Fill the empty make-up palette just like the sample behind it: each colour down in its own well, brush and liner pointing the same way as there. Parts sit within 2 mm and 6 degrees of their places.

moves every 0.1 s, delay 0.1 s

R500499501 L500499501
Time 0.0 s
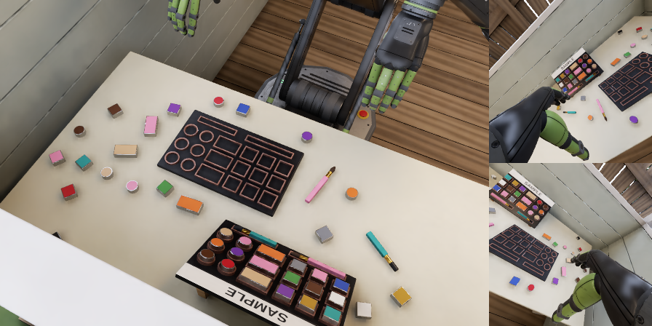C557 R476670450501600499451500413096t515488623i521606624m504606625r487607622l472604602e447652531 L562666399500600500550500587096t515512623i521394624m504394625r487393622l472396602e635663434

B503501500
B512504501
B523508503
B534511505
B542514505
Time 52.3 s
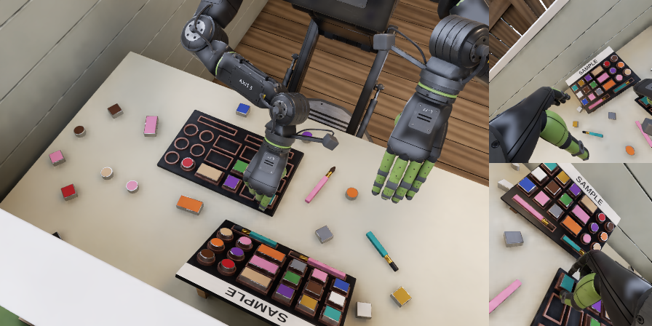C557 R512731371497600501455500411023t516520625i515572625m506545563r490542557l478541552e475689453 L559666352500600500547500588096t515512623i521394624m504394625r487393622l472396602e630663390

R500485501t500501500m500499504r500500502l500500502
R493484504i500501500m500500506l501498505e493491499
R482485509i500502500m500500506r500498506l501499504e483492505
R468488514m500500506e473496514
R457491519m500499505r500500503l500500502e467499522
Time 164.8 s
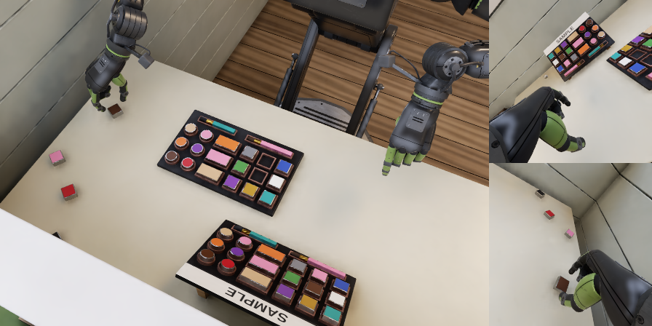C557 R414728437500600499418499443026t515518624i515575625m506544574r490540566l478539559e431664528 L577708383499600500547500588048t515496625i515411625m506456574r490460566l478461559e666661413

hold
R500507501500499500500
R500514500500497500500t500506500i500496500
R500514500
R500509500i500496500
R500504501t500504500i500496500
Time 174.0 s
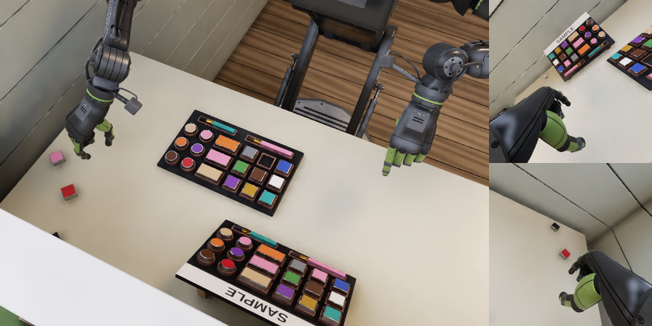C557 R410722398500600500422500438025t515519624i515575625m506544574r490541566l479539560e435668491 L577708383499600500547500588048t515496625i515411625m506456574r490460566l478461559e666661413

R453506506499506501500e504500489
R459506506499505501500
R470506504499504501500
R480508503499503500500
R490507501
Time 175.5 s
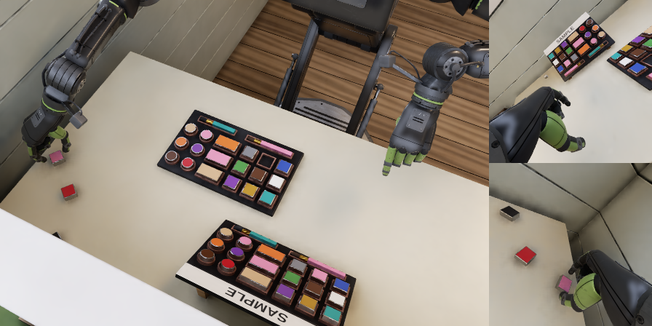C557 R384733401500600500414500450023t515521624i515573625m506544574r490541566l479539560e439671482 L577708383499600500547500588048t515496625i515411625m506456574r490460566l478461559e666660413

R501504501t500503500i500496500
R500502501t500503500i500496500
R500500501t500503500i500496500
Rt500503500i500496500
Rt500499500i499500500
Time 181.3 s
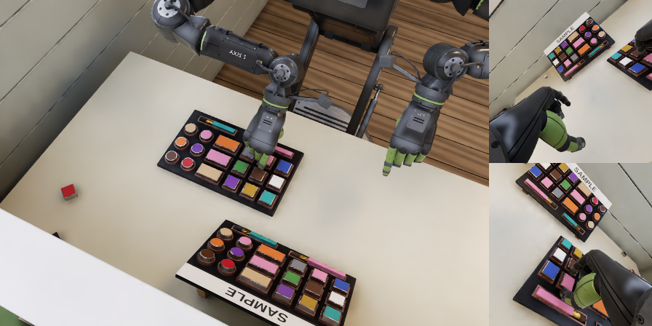C557 R512732397497600500456499410018t516524624i514570625m507545563r490543556l478542551e458680461 L577708383499600500547500588048t515496625i515411625m506456574r490460566l478461559e665660413

R500498502i500501500
R500495502e500494498
R500491502
R500487501m500500502r500499501l500499501
R498484502t499493500i500506500m500499505r500497503
R493481508t499481500i500518500m500498507r500498506l500499504
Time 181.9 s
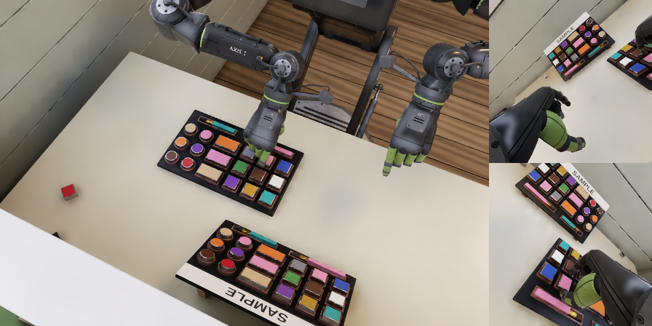C557 R512728397497600500456499410018t516524624i514571625m507545564r490542556l478541551e458678460 L577708383499600500547500588048t515496625i515411625m506456574r490460566l478461559e665660413

R487480516t499476500i500522500m500499507r500499504l501499503
R477479524t500482500i501517500m500500506r500500503l501499506
R470480531500500499500r500500502
R466481535r500500502l500499504e468486536
R466484537500501499500m500500501r500500502l500500502
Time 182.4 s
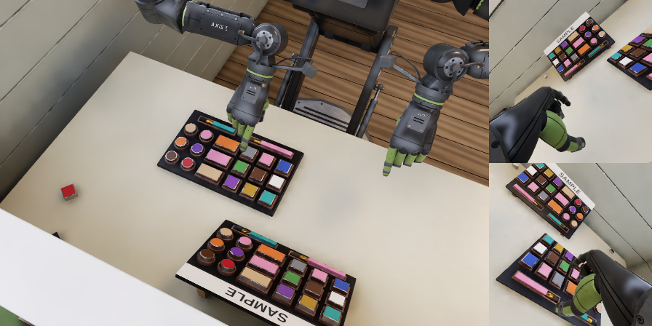C557 R501717408498600500456499410054t515500624i515594625m507544573r490540562l478539558e448673469 L577708383499600500547500588048t515496625i515411625m506456574r490460566l478461559e665660413

R467486537r500500502
R466487536r500500502
R466489536500500499500r500500502
R466491536
R468495535e487488558
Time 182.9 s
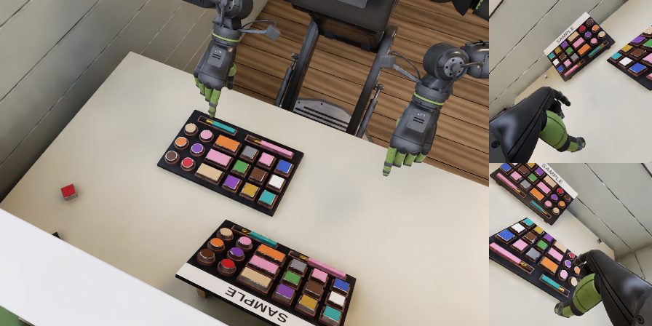C557 R483711427499600499455499411054t515499624i515594625m507544574r490540565l478539559e434667495 L577708383499600500547500588048t515496625i515411625m506456574r490460566l478461559e666660413

R472499530e492489553
R480503522500500499500
R487507514
R493506507
R497505503
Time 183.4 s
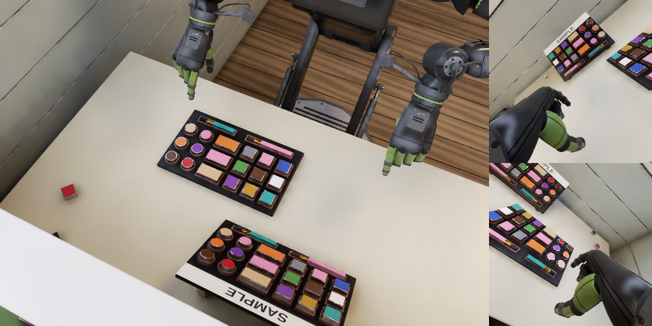C557 R471712440500600499455499411054t515499624i515594625m507544574r490540566l478539559e430663520 L577708383499600500547500588048t515496625i515411625m506456574r490460566l478461559e666660413

hold
hold
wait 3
R501499500
hold
hold
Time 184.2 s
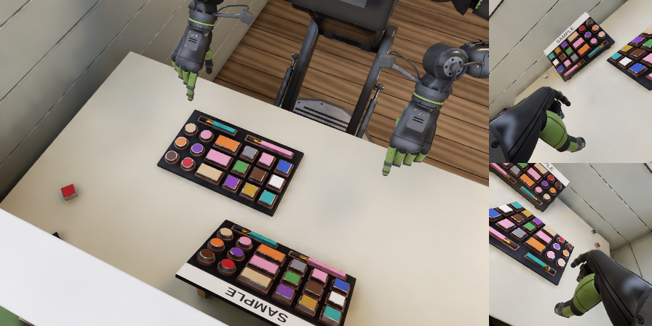C557 R471713440500600499455499411054t515499624i515594625m507544574r490540566l478539559e430664521 L577708383499600500547500588048t515496625i515411625m506456574r490460566l478461559e665660413

hold
hold
hold
hold
hold
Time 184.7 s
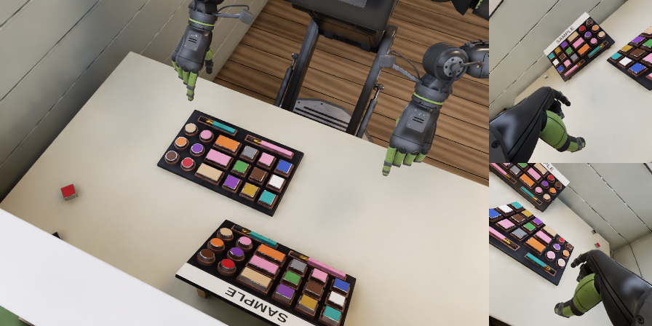C557 R471713440500600499455499411054t515499624i515594625m507544574r490540566l478539559e430664521 L577708383499600500547500588048t515496625i515411625m506456574r490460566l478461559e665660413

hold
hold
hold
hold
hold
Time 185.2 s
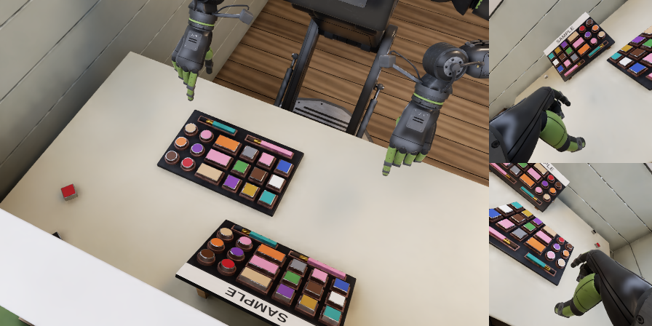C557 R471713440500600499455499411054t515499624i515594625m507544574r490540566l478539559e430664521 L577708383499600500547500588048t515496625i515411625m506456574r490460566l478461559e666660413

done
